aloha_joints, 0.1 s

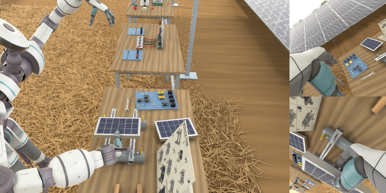R joints 82 66 -74 103 133 -56 104, 651 -177 214, 0 100 9, 1 9 -100, 16, tips 21 39 153, 33 76 154, 9 76 153. L joints 41 94 24 111 97 -96 23, 483 531 590, 0 0 -100, -100 0 0, 119, tips 21 14 152, 30 -130 154, 6 -130 154. Torso joints 503. Base. Camera 796 -1279 1232, 0 83 -56, 100 2 2
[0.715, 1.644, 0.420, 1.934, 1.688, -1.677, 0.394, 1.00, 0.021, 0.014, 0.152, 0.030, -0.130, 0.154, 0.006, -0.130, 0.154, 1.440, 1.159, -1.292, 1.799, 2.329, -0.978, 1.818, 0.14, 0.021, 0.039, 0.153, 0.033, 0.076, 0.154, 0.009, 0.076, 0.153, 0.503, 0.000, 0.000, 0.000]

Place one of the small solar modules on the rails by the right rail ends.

[0.717, 1.641, 0.421, 1.935, 1.687, -1.680, 0.394, 1.00, 0.021, 0.014, 0.152, 0.030, -0.130, 0.154, 0.006, -0.130, 0.154, 1.403, 1.147, -1.291, 1.786, 2.335, -0.958, 1.782, 0.01, 0.026, 0.077, 0.136, 0.031, 0.058, 0.147, 0.007, 0.057, 0.145, 0.503, 0.000, 0.000, 0.000]
